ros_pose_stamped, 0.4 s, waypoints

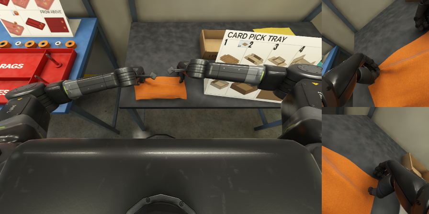R 482 -109 21, 3 5 -100, 100 9 4, 45, tips 15 17 124, 21 77 125, 4 77 125, -13 77 122, -28 79 109. L 455 106 15, 5 -7 -100, -100 0 -5, 0, tips 17 -45 122, 23 -58 126, 5 -53 124, -13 -50 121, -27 -51 110. Base. Head 0 66. Camera 60 0 573, 39 0 -92, 0 -100 0
right_pose: {position: {x: 0.4822, y: -0.1091, z: 0.0208}, orientation: {x: -0.674, y: -0.738, z: -0.031, w: 0.006}}
right_gripper: {position: 0.0450}
right_thumb: {thumb_x: 0.0148, thumb_y: 0.0170, thumb_z: 0.1244}
right_index: {index_x: 0.0215, index_y: 0.0769, index_z: 0.1252}
right_middle: {middle_x: 0.0042, middle_y: 0.0770, middle_z: 0.1253}
right_ring: {ring_x: -0.0126, ring_y: 0.0771, ring_z: 0.1216}
right_little: {little_x: -0.0276, little_y: 0.0791, little_z: 0.1093}
left_pose: {position: {x: 0.4554, y: 0.1056, z: 0.0149}, orientation: {x: 0.706, y: -0.707, z: 0.044, w: 0.008}}
left_gripper: {position: 0.0000}
left_thumb: {thumb_x: 0.0174, thumb_y: -0.0453, thumb_z: 0.1219}
left_index: {index_x: 0.0227, index_y: -0.0576, index_z: 0.1260}
left_middle: {middle_x: 0.0047, middle_y: -0.0527, middle_z: 0.1237}
left_ring: {ring_x: -0.0125, ring_y: -0.0495, ring_z: 0.1215}
left_little: {little_x: -0.0272, little_y: -0.0512, little_z: 0.1095}
base: {forward: 0.0000, left: 0.0000, turn_left: 0.000}
head: {pan: 0.001, tilt: 1.152}

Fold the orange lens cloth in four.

right_pose: {position: {x: 0.4695, y: -0.1080, z: 0.0189}, orientation: {x: -0.674, y: -0.738, z: -0.031, w: 0.006}}
right_gripper: {position: 0.0535}
right_thumb: {thumb_x: 0.0147, thumb_y: 0.0122, thumb_z: 0.1244}
right_index: {index_x: 0.0214, index_y: 0.0810, index_z: 0.1252}
right_middle: {middle_x: 0.0042, middle_y: 0.0807, middle_z: 0.1253}
right_ring: {ring_x: -0.0126, ring_y: 0.0809, ring_z: 0.1216}
right_little: {little_x: -0.0271, little_y: 0.0838, little_z: 0.1093}
left_pose: {position: {x: 0.4552, y: 0.1057, z: 0.0127}, orientation: {x: 0.706, y: -0.707, z: 0.043, w: 0.009}}
left_thumb: {thumb_x: 0.0212, thumb_y: -0.0779, thumb_z: 0.1017}
left_index: {index_x: 0.0198, index_y: -0.0327, index_z: 0.1145}
left_middle: {middle_x: 0.0050, middle_y: -0.0441, middle_z: 0.1194}
left_little: {little_x: -0.0270, little_y: -0.0512, little_z: 0.1095}
base: {forward: 0.0000, left: 0.0001, turn_left: 0.000}
